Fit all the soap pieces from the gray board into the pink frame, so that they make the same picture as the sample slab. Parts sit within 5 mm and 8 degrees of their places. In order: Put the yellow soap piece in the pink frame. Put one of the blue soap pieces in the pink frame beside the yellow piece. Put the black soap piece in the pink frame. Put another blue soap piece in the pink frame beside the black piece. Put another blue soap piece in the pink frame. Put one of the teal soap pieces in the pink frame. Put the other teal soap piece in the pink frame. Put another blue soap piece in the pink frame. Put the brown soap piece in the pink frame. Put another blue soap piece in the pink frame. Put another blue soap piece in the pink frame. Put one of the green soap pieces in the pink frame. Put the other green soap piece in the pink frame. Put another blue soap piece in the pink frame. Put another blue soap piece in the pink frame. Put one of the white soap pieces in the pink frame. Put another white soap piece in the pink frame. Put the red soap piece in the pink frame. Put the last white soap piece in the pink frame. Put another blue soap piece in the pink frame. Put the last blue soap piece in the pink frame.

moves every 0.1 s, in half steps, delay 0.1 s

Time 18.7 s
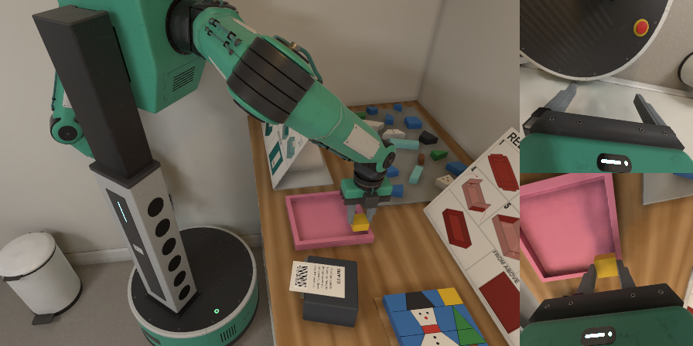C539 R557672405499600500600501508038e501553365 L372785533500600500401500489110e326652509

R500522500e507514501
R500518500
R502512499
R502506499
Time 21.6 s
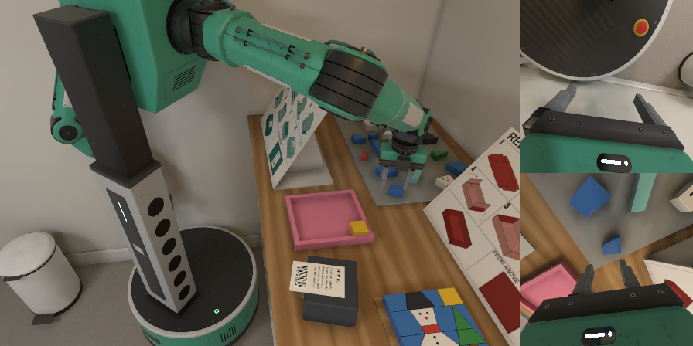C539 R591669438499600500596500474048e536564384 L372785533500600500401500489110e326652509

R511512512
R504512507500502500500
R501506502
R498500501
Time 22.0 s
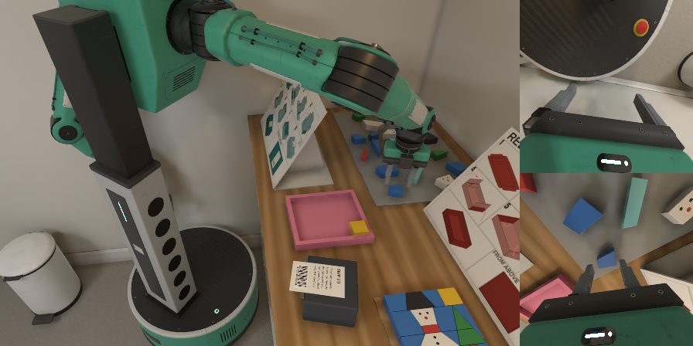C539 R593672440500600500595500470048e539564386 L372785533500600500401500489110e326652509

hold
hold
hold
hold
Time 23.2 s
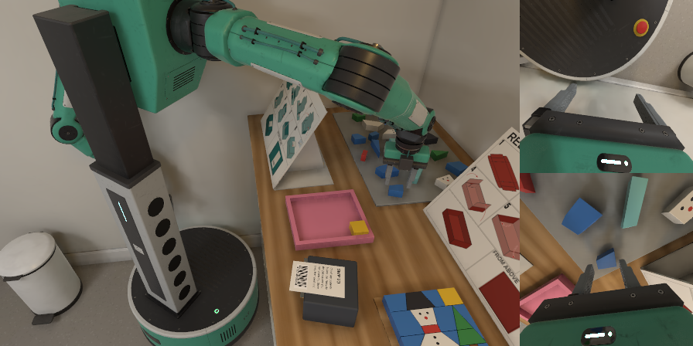C539 R593673440500600500596500470048e539564387 L372785533500600500401500489110e326652509

R497520499
R497512499
hold
hold
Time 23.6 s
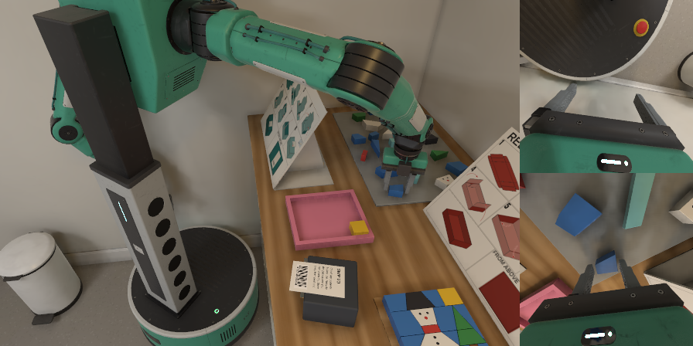C539 R593677440500600500596500470048e541564389 L372785533500600500401500489110e326652509

hold
hold
R498498501500498500484
hold
hold
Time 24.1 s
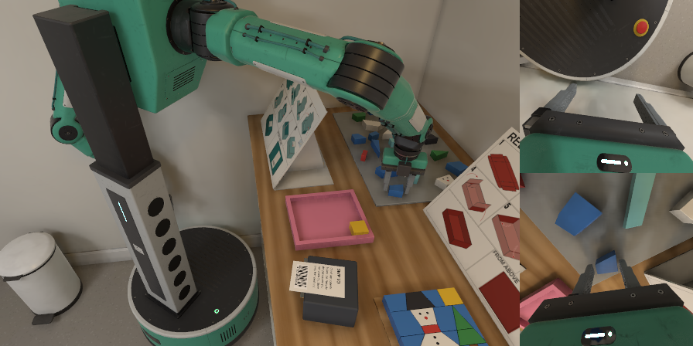C539 R593677440500600500596500471038e541564389 L372785533500600500401500489110e326652509

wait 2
R500498500500500500493
R500498500500500500504
R498498501
Re494508497
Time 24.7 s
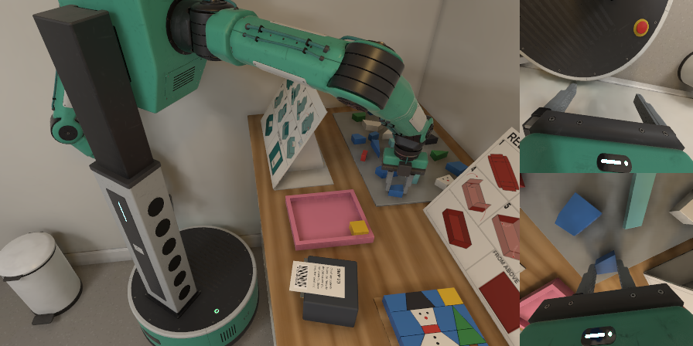C539 R593677440500600500596500471039e541564389 L372785533500600500401500489110e326652509

hold
hold
hold
R498466501
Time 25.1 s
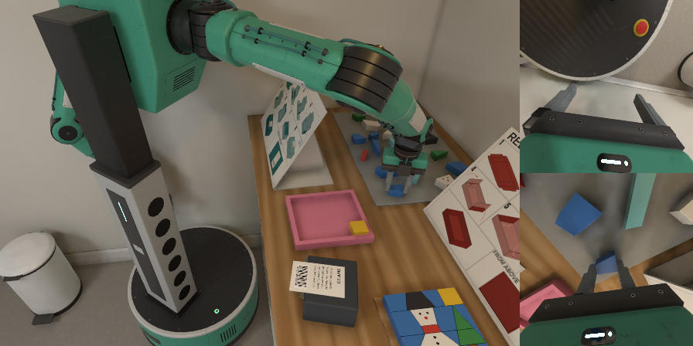C539 R593677440500600500596500471039e541565388 L372785533500600500401500489110e326652509

R497440499
R491448496
R484472491500496500500
R467484477500490500500
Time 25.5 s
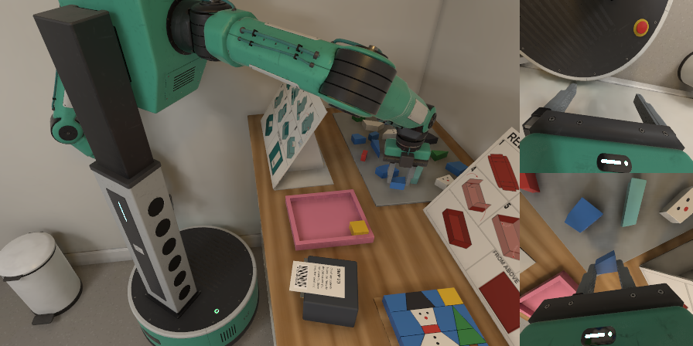C539 R592668439500600500596500472039e535564383 L372785533500600500401500489110e326652509

R451488463500486500500
R426492446500480500500e431488451
R412494436500474500500e418486448
R405496432500472500500e413476451
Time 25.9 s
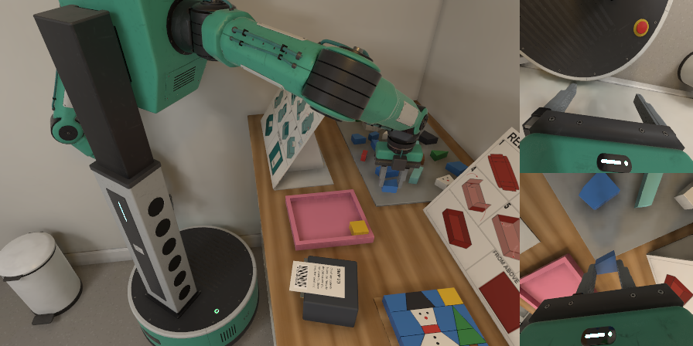C539 R582667432500600500598500482039e526562376 L372785533500600500401500489110e326652509

R407498431500474500500e415470459
R422498442501478502500e424476468
R438500456501482502500
R457504471500488500500
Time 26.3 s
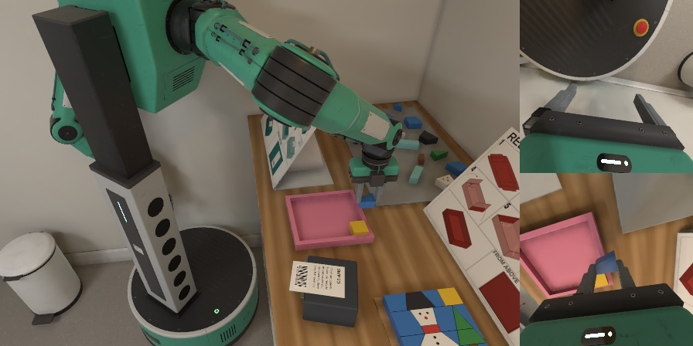C539 R562666416500600500600500503039e505555366 L372785533500600500401500489110e326652509

R472506481498492501500
R486510491
R494512497
R497508499500500500500
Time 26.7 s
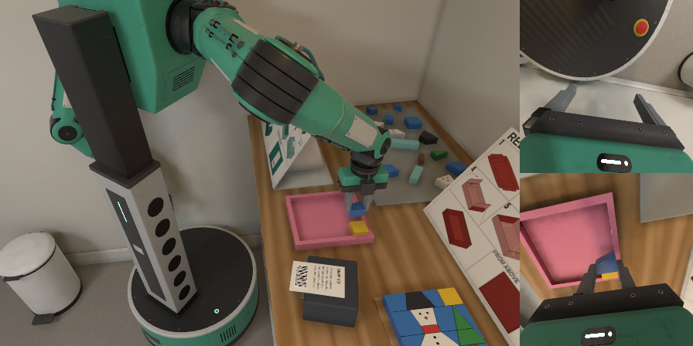C539 R557669412500600500600500508039e503554366 L372785533500600500401500489110e326652509

hold
hold
hold
hold
hold
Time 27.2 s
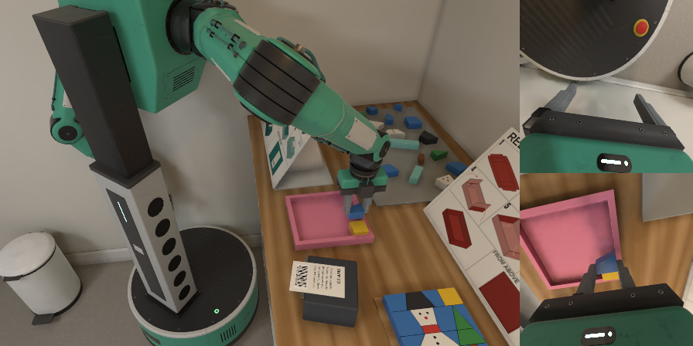C539 R557669412500600500600500508039e503554366 L372785533500600500401500489110e326652509

hold
R499498503
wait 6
R499500503
R498502501
R500506500
R498510501
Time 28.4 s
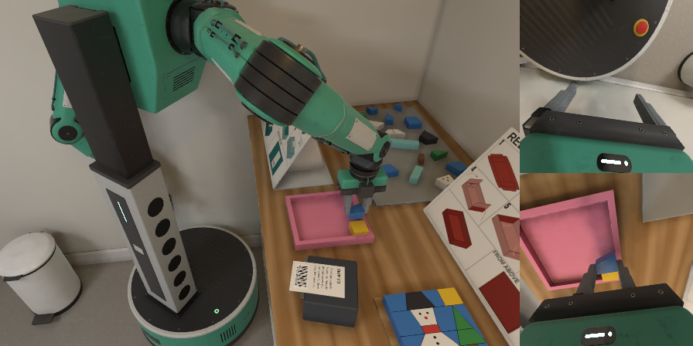C539 R557670412500600500600500508039e504554366 L372785533500600500401500489110e326652509

R498516501e504512500
R499520503e507514501
R500522500e511516503
R502520499e511512503
